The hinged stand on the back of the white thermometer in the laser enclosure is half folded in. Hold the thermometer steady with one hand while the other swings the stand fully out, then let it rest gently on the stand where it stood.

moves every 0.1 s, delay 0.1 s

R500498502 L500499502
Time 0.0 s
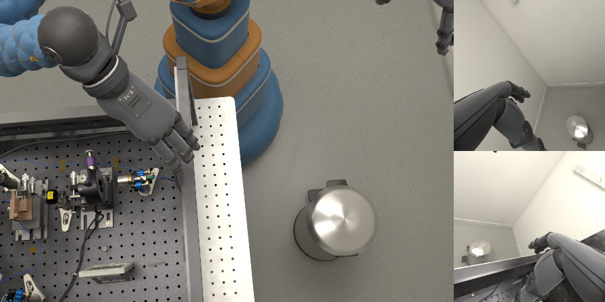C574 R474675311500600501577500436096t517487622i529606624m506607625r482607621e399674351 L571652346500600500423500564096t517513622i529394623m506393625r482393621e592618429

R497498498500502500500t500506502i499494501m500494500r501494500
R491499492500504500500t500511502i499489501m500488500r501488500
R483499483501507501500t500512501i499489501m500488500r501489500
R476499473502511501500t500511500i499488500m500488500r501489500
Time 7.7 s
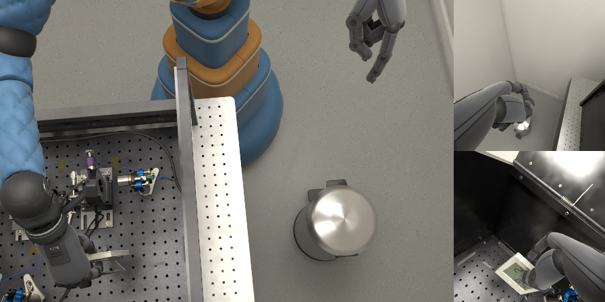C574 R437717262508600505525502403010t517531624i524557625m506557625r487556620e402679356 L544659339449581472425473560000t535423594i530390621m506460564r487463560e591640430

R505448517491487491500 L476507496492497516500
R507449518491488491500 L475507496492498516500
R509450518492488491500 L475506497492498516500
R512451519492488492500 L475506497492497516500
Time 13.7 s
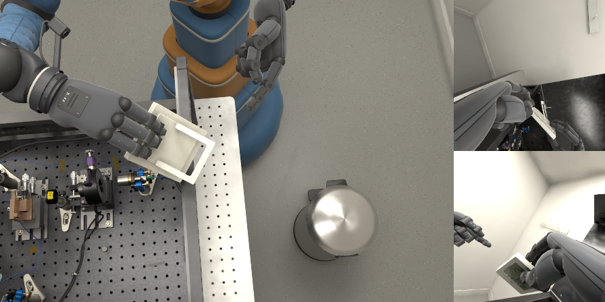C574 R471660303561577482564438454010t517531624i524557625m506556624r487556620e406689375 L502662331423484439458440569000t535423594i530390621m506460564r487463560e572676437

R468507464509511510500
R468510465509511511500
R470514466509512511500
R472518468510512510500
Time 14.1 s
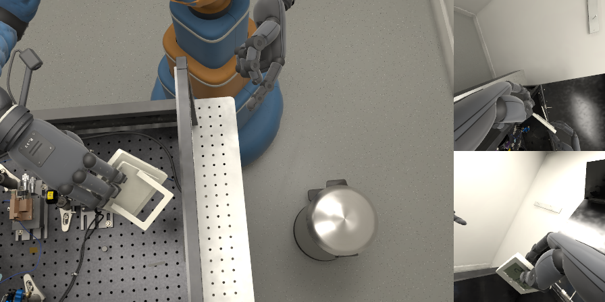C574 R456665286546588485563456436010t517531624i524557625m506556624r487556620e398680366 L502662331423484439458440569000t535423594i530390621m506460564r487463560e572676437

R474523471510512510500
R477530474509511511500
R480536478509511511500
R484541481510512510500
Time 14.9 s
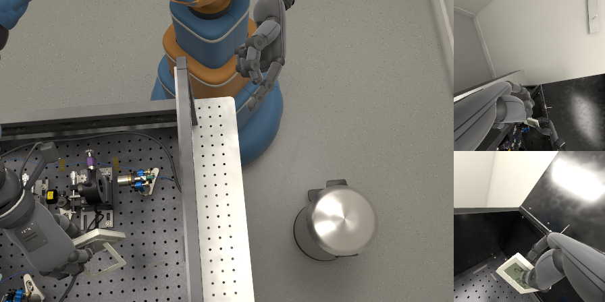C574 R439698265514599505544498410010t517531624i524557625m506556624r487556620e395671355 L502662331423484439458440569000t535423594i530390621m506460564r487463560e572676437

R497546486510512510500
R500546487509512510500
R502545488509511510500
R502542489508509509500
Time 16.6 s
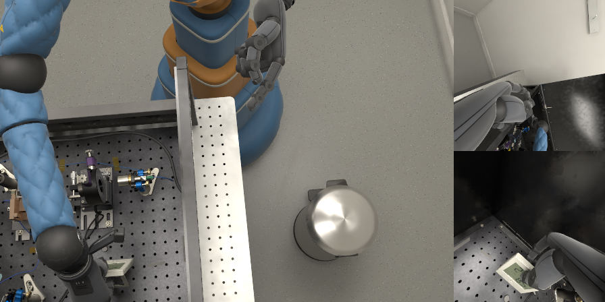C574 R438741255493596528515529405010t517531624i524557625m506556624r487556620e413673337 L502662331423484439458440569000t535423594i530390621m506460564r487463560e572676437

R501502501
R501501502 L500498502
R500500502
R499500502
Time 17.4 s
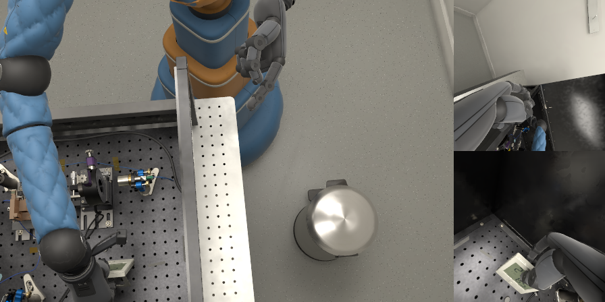C574 R438743254493596528515529405010t517531624i524557625m506556624r487556621e414674336 L502662331423484439458440569000t535423594i530390621m506460564r487463560e572676437

hold
R500498501
hold
R500498502
hold
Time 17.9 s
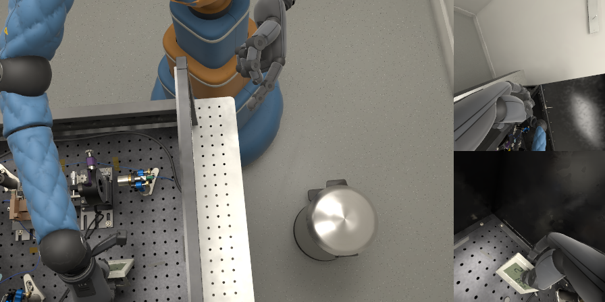C574 R438743254493596528515529405010t517531624i524557625m506556624r487556621e415674336 L502662331423484439458440569000t535423594i530390621m506460564r487463560e572676437

Rt502520493i499489496m500493497
Rt501509498i500495499m500497499
Rt500499500i500501500m500501500r500501500
Rt500499500
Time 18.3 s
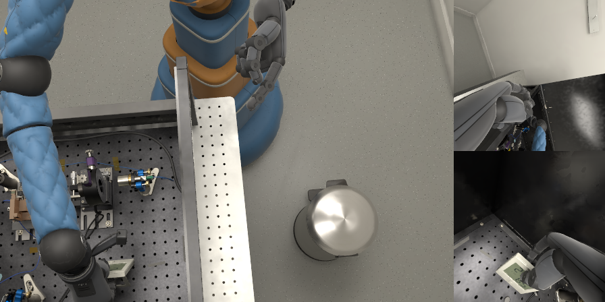C574 R438743254493596528515529405010t517531624i524558625m506557625r487556621e414674336 L502662331423484439458440569000t535423594i530390621m506460564r487463560e572676437

Rt500499500i500502500m500502500r500502500
Rt500498500i500502500m500502500r500503500
Rt500496500i500505500m500505500r500505500
Rt500492500i501510500m500511500r499510500
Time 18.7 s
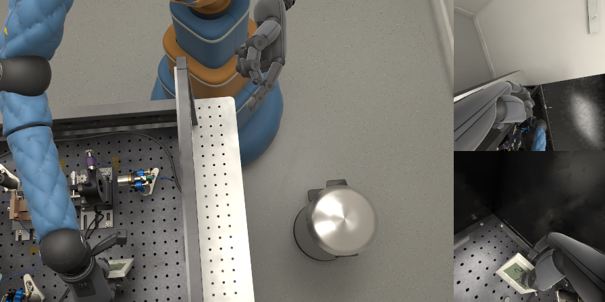C574 R438743254493596528515529405016t517528624i525560625m506559625r486559621e414674336 L502662331423484439458440569000t535423594i530390621m506460564r487463560e572676437

Ri501511500m500512500r499510500
Rt500497500r499509500
hold
hold
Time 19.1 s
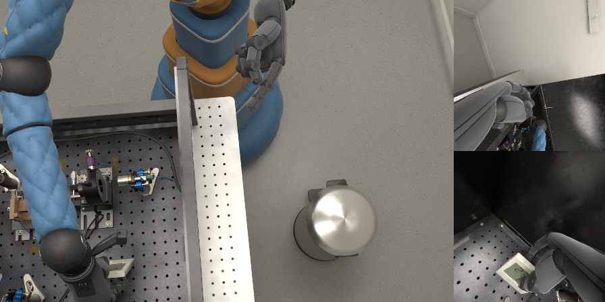C574 R438743254493596528515529405034t517521624i526571625m506572625r485571621e414674336 L502662331423484439458440569000t535423594i530390621m506460564r487463560e572676437

hold
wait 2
R500494500
R500488499
R501477498
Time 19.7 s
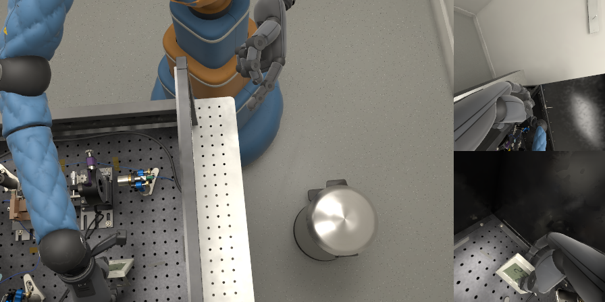C574 R438742254493596528515529405035t517521624i526572625m506572625r485572621e414674336 L502662331423484439458440569000t535423594i530390621m506460564r487463560e572676437

R501467499
R500460506
R499457516
R498456522501500500500
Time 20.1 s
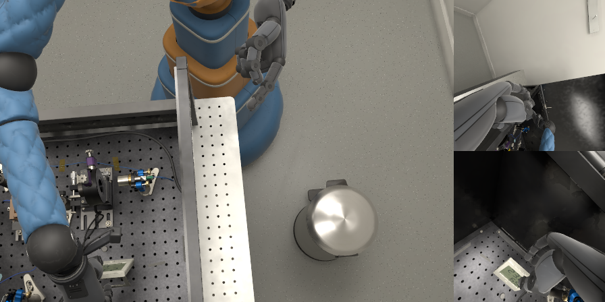C574 R439728255493596528515529405035t517521624i526572625m506572625r485572621e410670336 L502662331422484439458440569000t535423594i530390621m506460564r487463560e572676437

R498458524
R498464522
R498470518
R499477514
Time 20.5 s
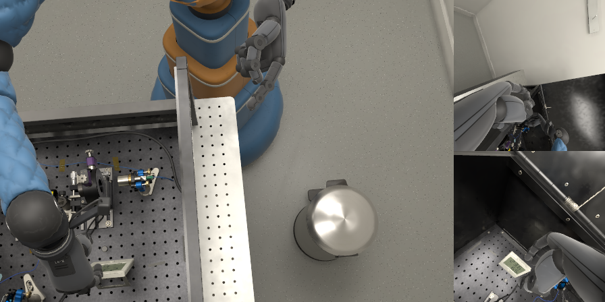C574 R438712264493596528515529405035t517521624i526572625m506572625r485572621e401666341 L502662331422484439458440569000t535423594i530390621m506460564r487463560e572676437

R499483511
R499490507
hold
hold
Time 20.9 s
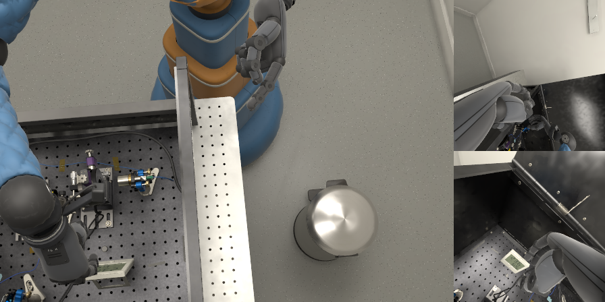C574 R437706267493596529514530406035t517521624i526572625m506572625r485572621e399666343 L502662331423484439458440569000t535423594i530390621m506460564r487463560e572676437

hold
hold
hold
hold
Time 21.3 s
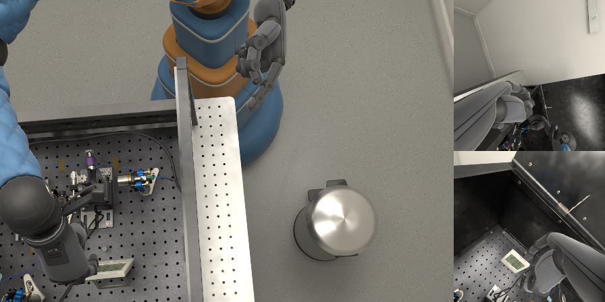C574 R437706267493595529514530406035t517521624i526572625m506572625r485572621e399665343 L502662331422484439458440569000t535423594i530390621m506460564r487463560e572676437

hold
hold
hold
hold
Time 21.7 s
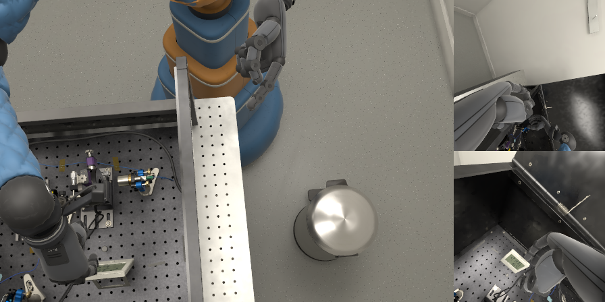C574 R437706267493595529514530406035t517521624i526572625m506572625r485572621e399665343 L502662331422484439458440569000t535423594i530390621m506460564r487463560e572676437

done
